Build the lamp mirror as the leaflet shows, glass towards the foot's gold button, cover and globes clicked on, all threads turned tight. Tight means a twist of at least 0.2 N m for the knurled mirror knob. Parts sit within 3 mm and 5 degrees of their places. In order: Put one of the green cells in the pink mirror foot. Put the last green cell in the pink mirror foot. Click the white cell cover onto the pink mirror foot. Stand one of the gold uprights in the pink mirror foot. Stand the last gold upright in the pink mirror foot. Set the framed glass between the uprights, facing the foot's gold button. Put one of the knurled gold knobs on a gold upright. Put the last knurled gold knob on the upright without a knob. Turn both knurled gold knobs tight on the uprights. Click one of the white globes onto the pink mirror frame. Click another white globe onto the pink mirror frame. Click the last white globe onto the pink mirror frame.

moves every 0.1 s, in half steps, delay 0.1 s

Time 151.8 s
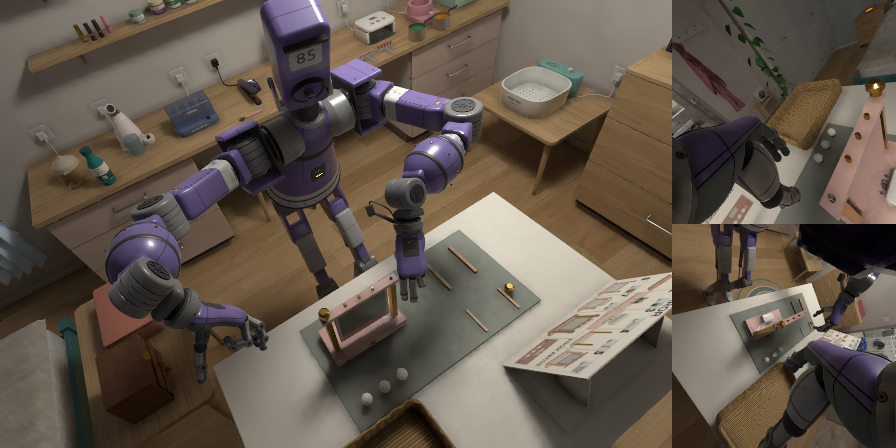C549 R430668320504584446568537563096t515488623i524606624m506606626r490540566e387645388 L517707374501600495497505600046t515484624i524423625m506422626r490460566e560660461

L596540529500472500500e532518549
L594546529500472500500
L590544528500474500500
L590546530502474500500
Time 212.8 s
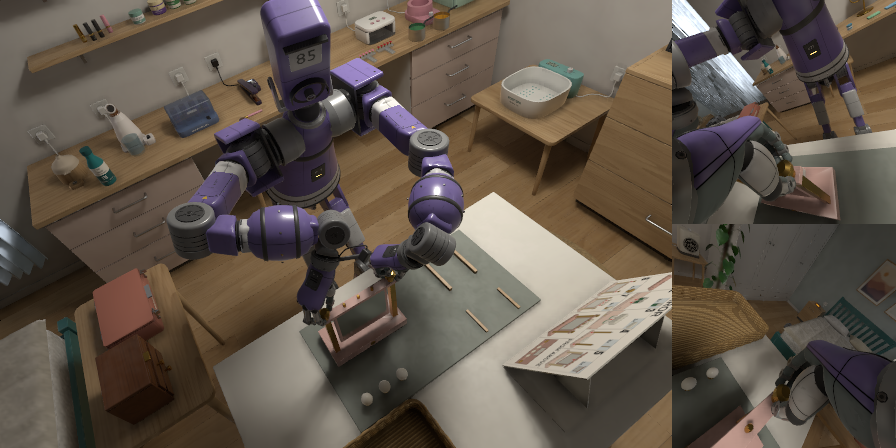C549 R464710361499600500441499419019t515529624i524563626m506564625r489543556e406648382 L505710384500600500587500451019t515469624i524436625m506435625r490457555e535666440

Rt502517495i499490497m500493497
hold
Rt502515496i499492498m500494498 Lt501482494i498508498m499510496
R498496502500500498500t501506498i499497499m500498499 Lt500492498i499503499m500504498
R496496503t500499500i499500500m500501500 L500498502t500501500i500499500m501500500
R498498502500496498500t500499500i499501500m500501500 L500498502500498498500t500501500m500499500
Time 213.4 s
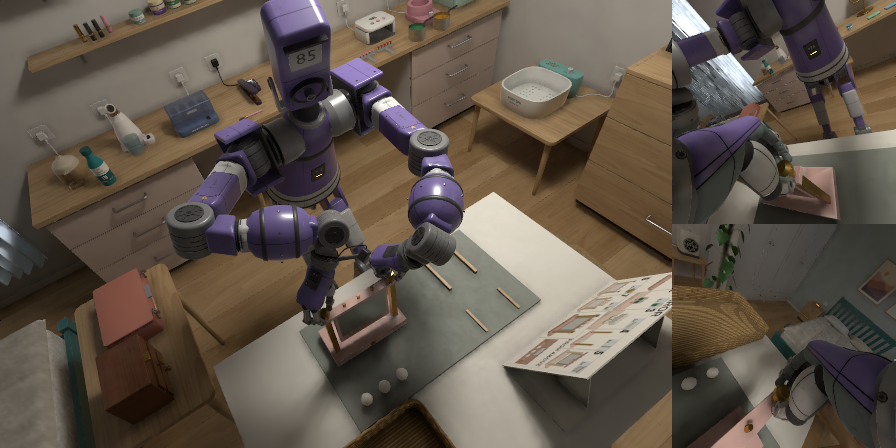C549 R464710362500600500441500419021t515528624i524564626m506564625r489543556e405648382 L505710384500600500587500451020t515470624i524436625m506434625r490457555e535665440

R498498500500494500500t500499500i500502500m500502500 L500498502500494498500t500501500i500499500m500498500
R500498500500486500500t500498500i500502500m500502500 L500498502500486500500t500501500i500498500m500498500
R500500500500478500500t500496500i500504500m500504500 L500500500500478502500t500502500i500497500m500498500
R500500500500462500500m500503500 L500502500500462500500i500499500e540498524
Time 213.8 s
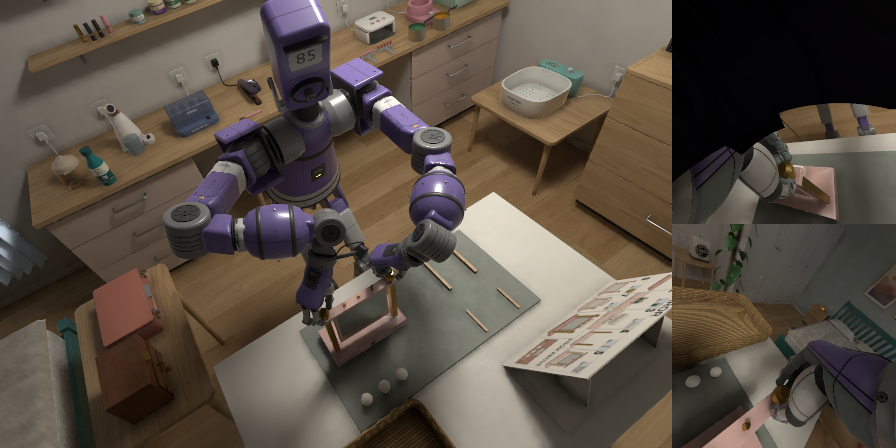C549 R464710362500600500448500415026t515526624i524566626m506567625r489543556e403648382 L505710385500600500591500458025t515472624i524433625m507432625r490457555e537665441

R498500500500446500500t500499500i500503500r500499502 L500502500500446500500t500502500r500501502
R500500500500428500500r500499505 L502500500500426500500t500502500
R500502500500414500500r501497506e417514528 L500500500500412500500i500499500r500501505e575496563
R500498500500402500500r501498506 L500498500498402500500i500498500r500502506
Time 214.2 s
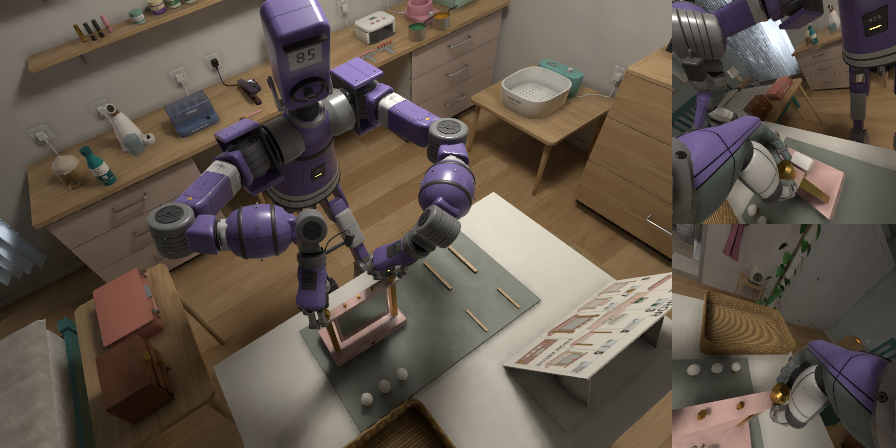C549 R464710362500600500490500401031t515524624i524570626m506569625r489541559e394650384 L506710384501600500600499501028t514475624i524433625m507431625r490458557e548666449

R498498502502398500500r500499505 L500498502498398500500r500502506e562468569
R498498500500400498500 L500498502498402502500r500501505e541444554
R500500498500408498500r500501502 L500500500498408502500
R500500498500418498500 L500500500498416502500e504426524
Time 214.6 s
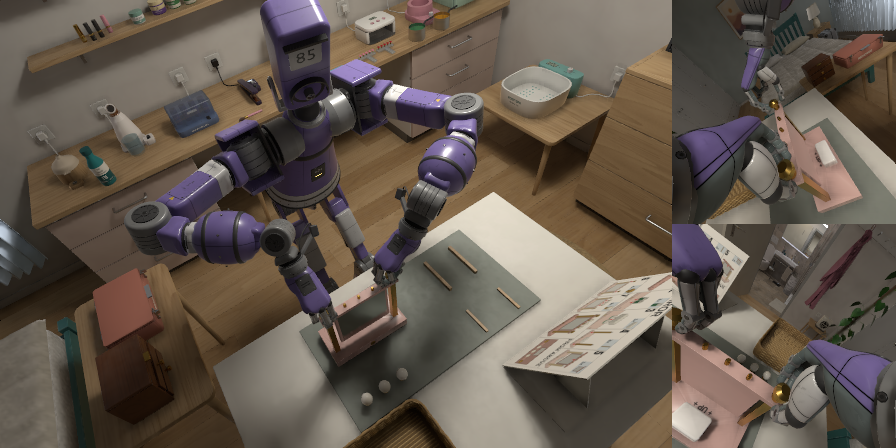C549 R464710362500600500558500418030t515524624i524570626m506569625r490540565e376655392 L506710385501600500575499566029t514475624i524431625m507431625r490460565e561658462

R500500498500420498500 L500500500498420502500
R500498498500420498500 L498498500500422500500e489466498
R500500498500422500500 L498500500500422500500e494512487
R500500500500418500500 L502500498500416500500e488528474
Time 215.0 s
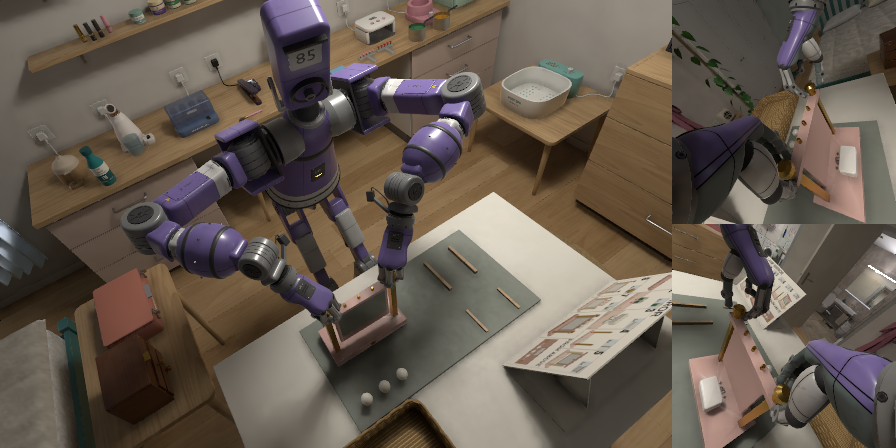C549 R463710362500600500593500464030t515524624i524570626m506569625r490541566e371658395 L505710385501600500526499597029t514475624i524431625m507431625r490460566e560646465

R500500500500414500500 L502498498498412500500
R500502500500404500500 L500500498500404500500
R500500500500396500500 L500498498500396500500e435482440
R502500500500392500500 L500500498500392500500
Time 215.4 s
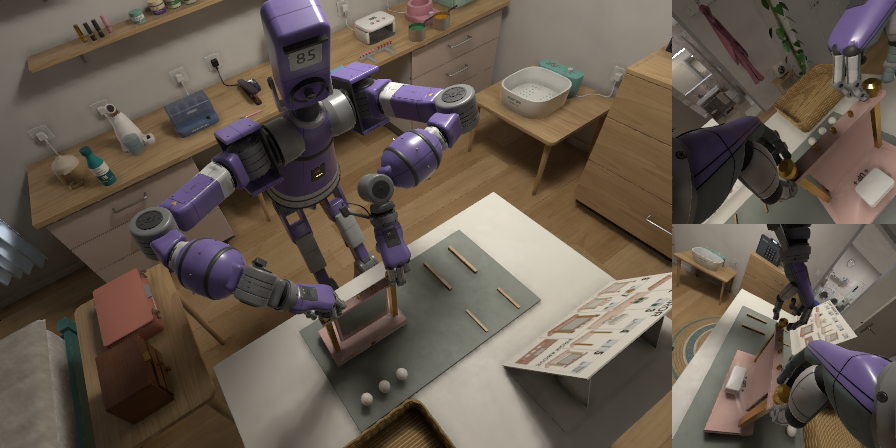C549 R463710362500600500596500528030t515524624i524570626m506569625r490541566e377658391 L505710385500600500461500592029t514475624i524431625m507431625r490460566e555649458

R502500502500390498500 L500500500500390500500e419494436
R502500502500398500500 L500502500502396500500e418492445
R500500500498408500500 L500500500502408498500
R500500500498424500500 L498498500502426498500e447526464
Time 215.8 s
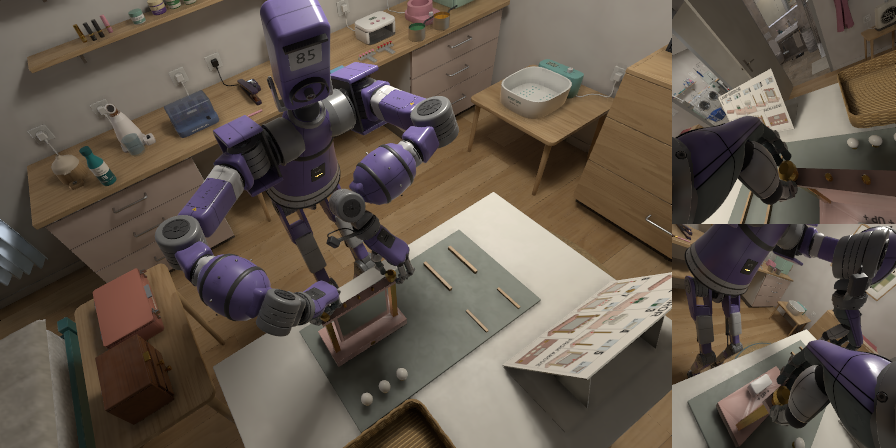C549 R464710362501600500551499586030t515524624i524570626m506569625r490541566e395658383 L506710384500600500409500540029t514475624i524431625m507431625r490460566e540647445

R500502500498440502500 L498500502500440500500e467544473
R500500500498460502500e537490494 L500502502500460500500
R500500500500476502500 L500500500500476500500
R498500500500488500500 L498500500500488500500
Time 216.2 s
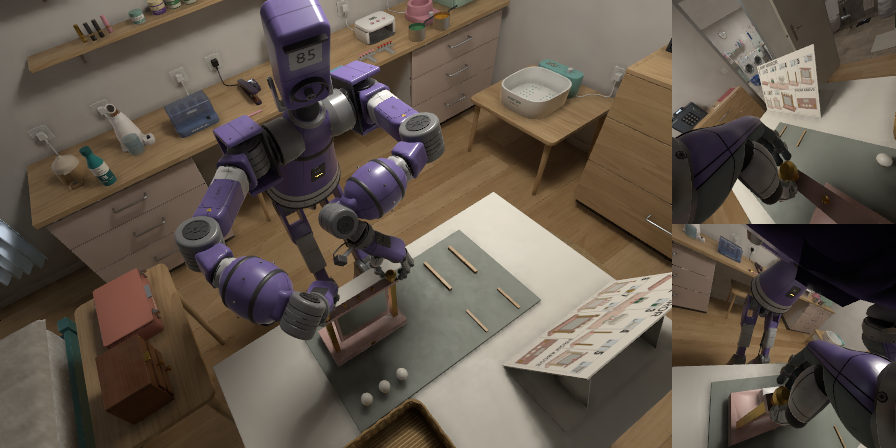C549 R464710362501600500514500599030t515524624i524570626m506569625r490541566e406658380 L506710385500600500400500502030t514475624i524431625m507431625r490460566e532653440

hold
R500498500
hold
Rt500502500i500496500m500498500 Lt501498500i500501500m500502500
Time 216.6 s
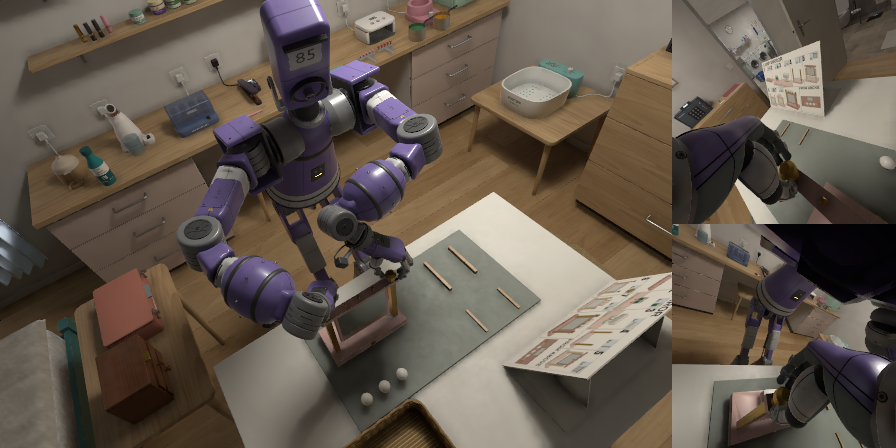C549 R464710362501600500511500599030t515524624i524570626m506569625r490541566e407657380 L505710385500600500400500499030t514475624i524431625m507431625r490460566e530653439

R500502500500500502500t500505500i500493500m500495500 L502502500t501496500i500504500m500505500
R502504500498500502500t500505500 L502504498502500500500t500496500
R502502500498502502500t500501500i500498499m501500500 L502504498502502500500t500496500i500504500m500504500
R502500500500506500500t501508498i499496498m500497498r500500499 L500502500500506500500i500501500
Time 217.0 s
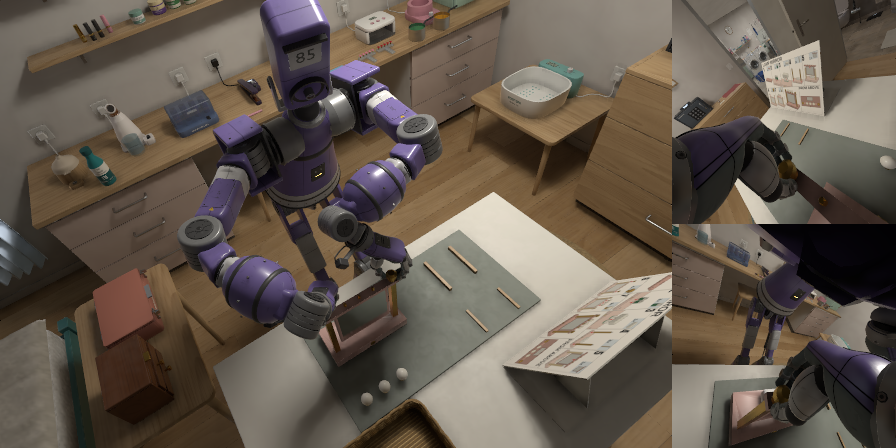C549 R464710362500600500511500599023t515527625i524564626m506565625r490541566e408657380 L506710385500600501400500499023t515473624i524434625m507435625r490460566e530654439

R500500500500514500500t502521493i499490496m500491496r500500497 L500500500500514500500t502485495i499506498m499507497r500500498
R500500500500524500500t502525491i498488496m499489495 L500500500500524500500t503473490i498512496m499512494r500500497
R500500500500540500500t502521493i498489497m499491497r500500497 L500500500500540500500t503469487i498515495m499514493r500500497e525478516
R500500500500558500500t503521493i498488497m499490496r500500497 L500498500500558500500t503470488i498516495m500515494r500500497e537466526
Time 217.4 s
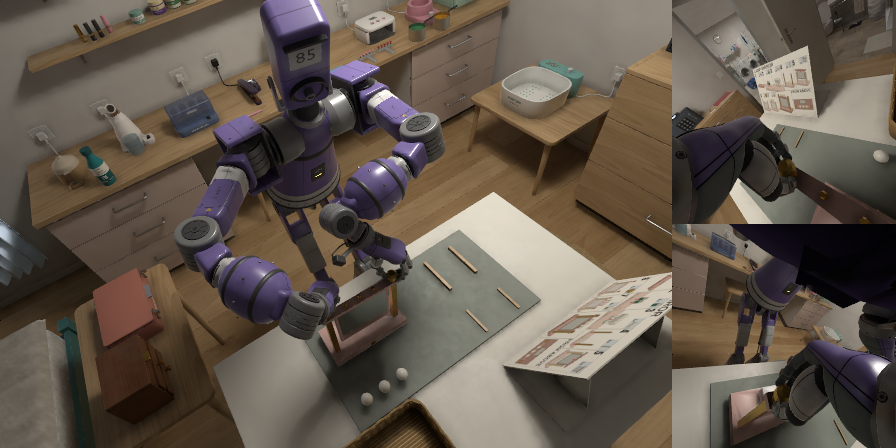C549 R464710361499600500524500597019t515530624i524563625m506565624r490541563e406658380 L505711384500600500401500513019t516470624i524435625m506437624r490460563e532653440

R500498500500576498500 L502498502500576500500i498517495r500500497
R500500500500588498500r500500497e417498526 L500500502500588502500r500500497
R500500500500598500500t503524492i498488496m500489496 L500500500500598502500t502471488i497515495m499514494r500499497
R498500502498606500500t504526490i498487495m500488495r500501497 L500500500500604502500t501475491i497512496m499511495r500499497
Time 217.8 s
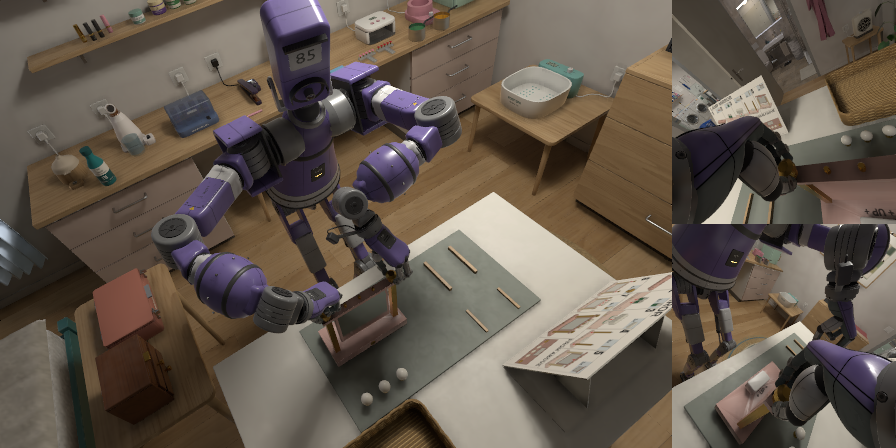C549 R464710361499600500572501569019t514529624i524562625m505564624r490541559e392658383 L506711385500600500424500565018t516470624i525436625m507438625r490460559e542648447

R498500500498608498500t504529489i498485495m500486495e414496544 L500500500500606502500t501478493i498510497m499509496
R500500500500602498500t504527490r500501498 L500500502500602502500t501482494i499509497m500508497r500499498
R500500500500596498500i497487495m500487495r500501499 L502500500500598502500t500483494m500507497
R500500500500592498500t504524492i497489496m500489496r500501499 L502500500500592502500t500484495i498508497m500506497r500499499
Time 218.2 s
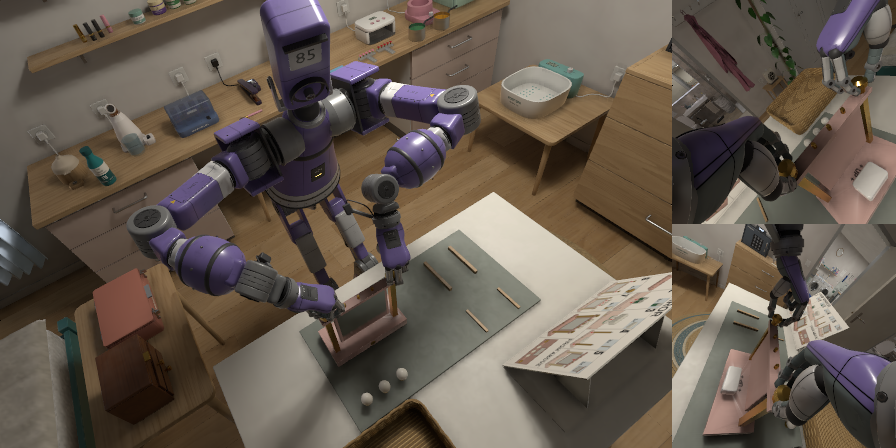C549 R464710361499600500600501499018t514529624i525561625m506564625r490542557e376657392 L506711385501600501490499600019t516470624i524435625m506437625r490458556e557651459

R500500500500588500500t504520494i498491497m500491497r500501499 L500500500500586502500t500483495m500508497r500499499e522518525
R500500500500588500500t503518494i498491497m500492497 L500500498500586502500t501477492i498512497m500511496
R500500500500586500500t503516496i498492498 L502500498500584502500t502471488i498515495m499513494
R500500500500586500500t503515496i498493498m500493498 L502500498500586502500e493536485
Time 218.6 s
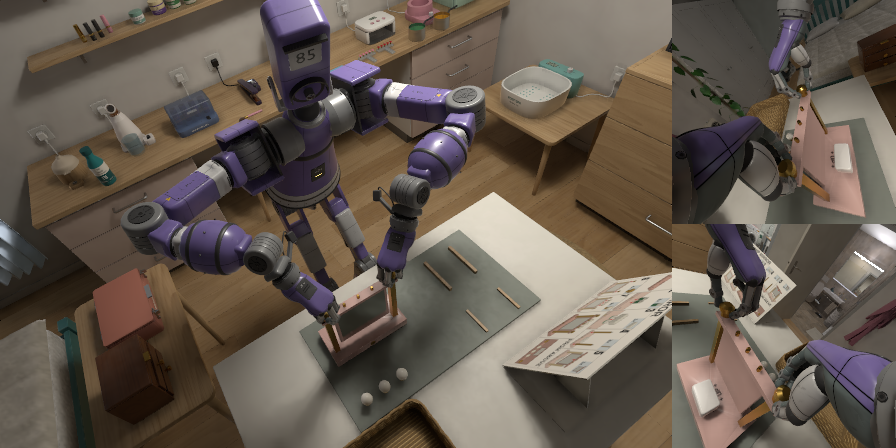C549 R464710362499600500580501440019t514529624i524562625m506564625r490543556e372657395 L506711385500600501551499586019t515470624i524435625m507437625r490457555e562655465

R500500500498588500500 L502500500500588500500t502473489i498514495
R500500498498590500500t503514496i499493498 L500498500498590500500t501474490m500511495
R500500498500600500500t503513496m500494498e581470460 L500498500500598500500
R500500500500604500500 L500500500500604500500t501476491i498513496m500510496
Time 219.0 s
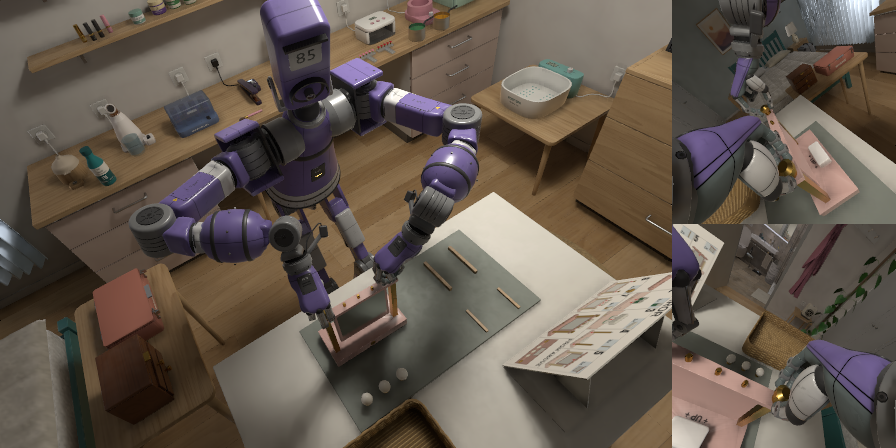C549 R464710362500600500527500404019t515529624i524562625m506564625r490543556e379654390 L506711385500600500592500538018t515470624i524435625m506437625r490457555e559664460

R500500500500598500500e596472468 L498500500500598500500t501478492i498512496e424504431
R500500500500584500500t502514496 L500498500500584500500t501479493i498511497
R500500502500568500500t502516495i498492497m500493497 L500498500500568498500t501480493m500509497
R500500502500550500500t502515496i498493498 L500498500500552498500
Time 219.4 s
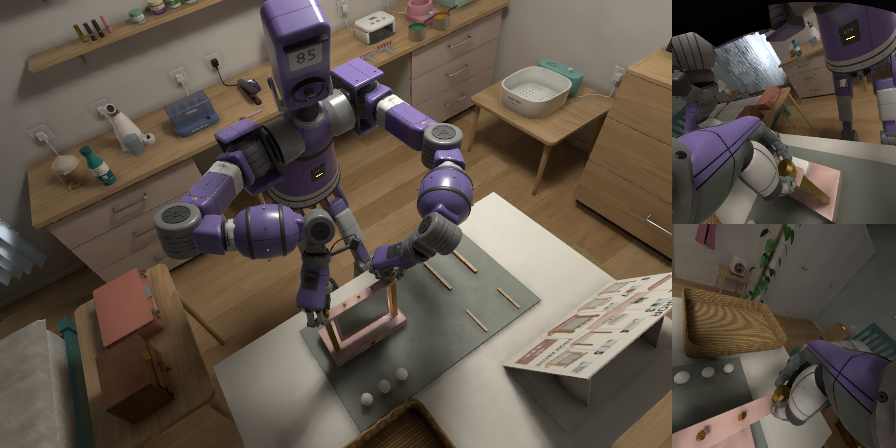C549 R464710361500600500461499408019t515529624i524562626m506564625r490543556e398649383 L506711385499600501596501472019t515470624i524435625m506437625r490457555e544667446

R500500500500534500500t502513497m500494498 L500498500500534498500t500481494i499510497
R500498500500520500500 L500498500500520498500t500482494m500509496
R500500502500508502500
R500500502 Lt501483495m500508497
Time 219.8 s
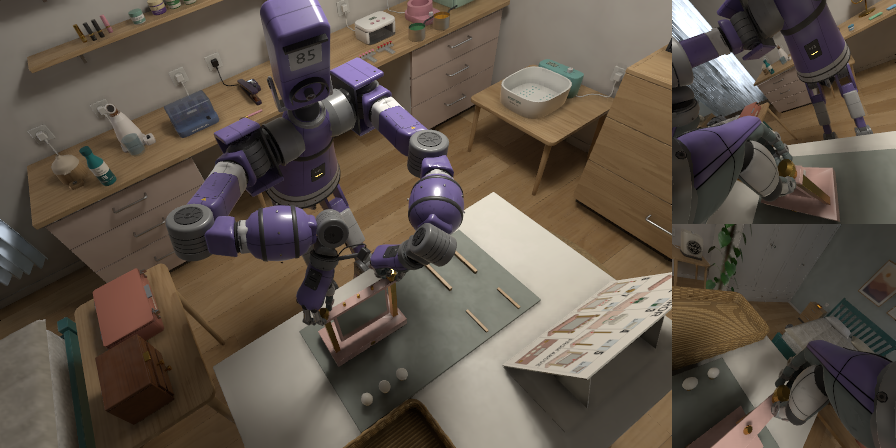C549 R464710361500600499442499419020t515529624i524562626m506565625r490543556e405649382 L505711384500600501587501451019t515470624i524435625m506437625r490457555e535666440

Rt502512497i499494498 Lt501481494
Rt502511497 Lt501480493i498511496m500509496
Rt501507498i499496499m500497499 Lt500488497i499506498m500506498
R498500500502500498500t500501500i500499500m500499500 L500498502498500500500t500498500i500501500m500501500
R498502498502498498500t500499500i500501500m500501500 Lt500501500i500499500m500499500
R498502500502496498500t500499500i500502500m500502500 L500500502498498498500t500501500i500498500m500498500
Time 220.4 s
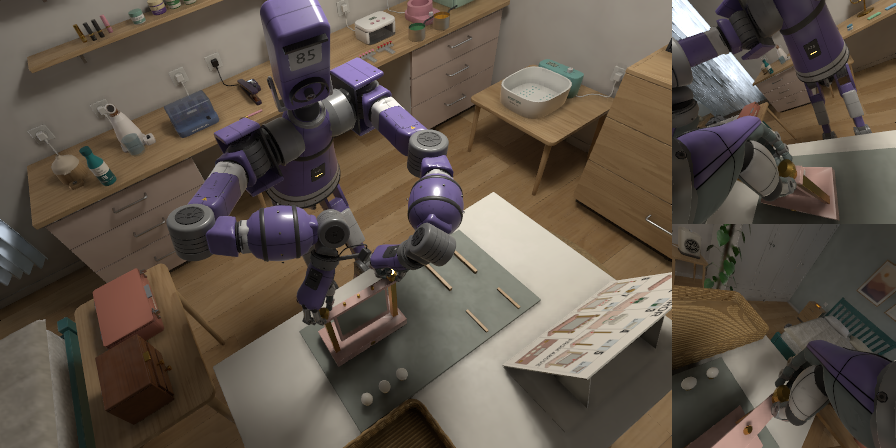C549 R464710362500600500442500419021t515528624i524563626m506565625r490543556e405649381 L506710385500600500587500451020t514471624i524435625m506437625r490457555e535666440

R500502500500492500500t500499500i500503500m500503500 L500500500500492498500t500501500i500498500m500498500
R500500500500484500500t500498500i500503500m500503500 L500500500500482500500t500502500i500498500m500498500
R500500500500470500500t500496500i500504500m500503500e477494506 L500500500500470502500t500503500i500497500m500497500e533500519
R500500500500454500500t500497500i500504500r500499502 L500500500500456500500i500499500m500497500r500501503
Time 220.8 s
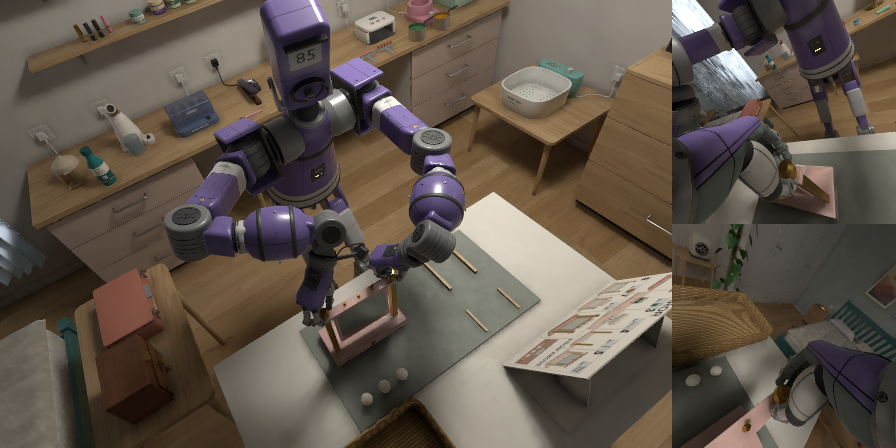C549 R464711361500600500447500415026t515526625i524566626m506568625r490543556e403650382 L505710385501600500590499457025t514473624i524432625m506434626r490457555e538666442

R500498500500438498500t500499500 L500500500500440500500i500499500r500502506
R500500500500422498500r500498505 L500502502500422502500r500502508e574502557
R500498500500412500500r500499505e415518528 L500500502498410502500t501501500
R500498500500404500500r500499506 L500498502498402500500m501499500r500500504
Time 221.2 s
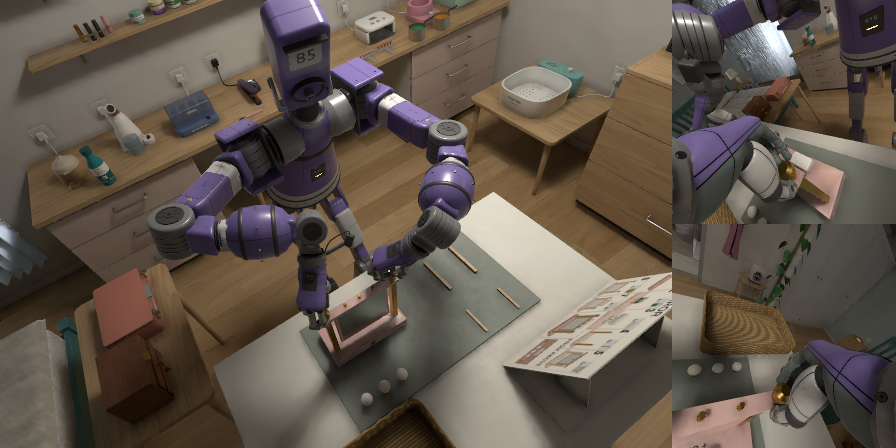C549 R464711361500600501489501401031t515523625i524570626m506570625r490542558e391651385 L506711385501600500600499499029t514475624i524431625m506431626r490459561e550666450

R500498500500400498500r500499505 L500498500498400500500
R498502500500406498500 L500502500498406502500r500500502
R498500498500410498500r500500502 L500498500498410502500
R500500498500416498500 L500498500500416502500e505438517
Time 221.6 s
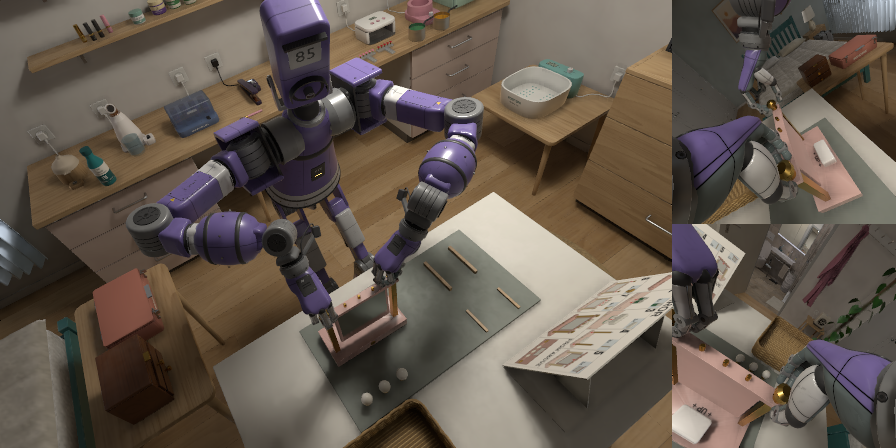C549 R464710362500600501556501417031t515523625i524570626m506570625r490540565e375656392 L506711385501600500576499565030t515476624i524431625m507430626r490459565e561660463

R500500498500420498500e484502511 L498500500500420502500e496460503
R500500498500420498500 L498500500500420502500e497508492
R500498498500416498500 L500498498498414500500
R500500500500414500500 L502500498498412500500
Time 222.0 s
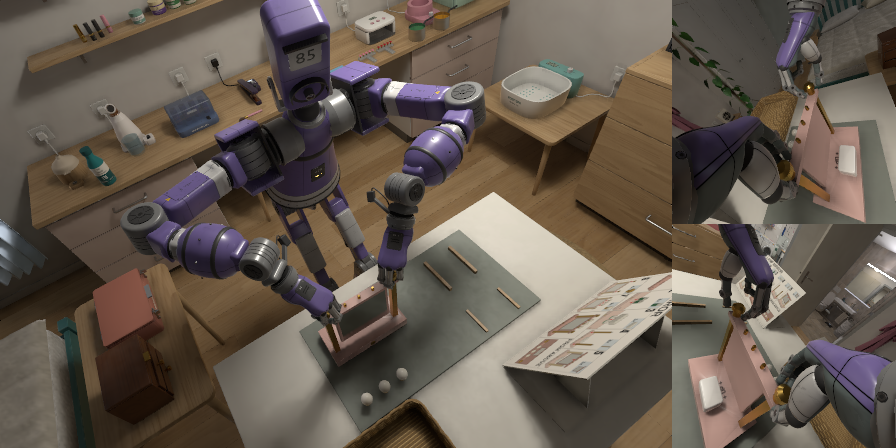C549 R464710362500600500593500463031t515523625i524570626m506570625r490540566e371658395 L505711385501600500527500596030t515476624i524431625m507430626r490459566e562654464

R500500500500406500500 L499498496498406500500
R500502500500398500500 L500500498500398500500
R502500500500396500500e572496460 L502500498500396500500e435488440
R502500500500394498500 L500500500500396500500e425488437
